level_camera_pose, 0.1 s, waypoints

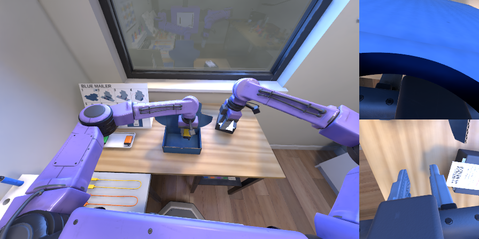R 214 471 368, -13 99 1, 4 0 100, 32. L 41 565 376, -1 100 -1, 100 1 -5, 41. Base. Head 5 50. Camera 684, 0 77 64, 100 0 0
R554618342487599501504500600032 L510641344499600499600501495041 B500500500 E500500

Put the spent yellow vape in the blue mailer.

R553618342 L518664344500600500600500495037 E499505
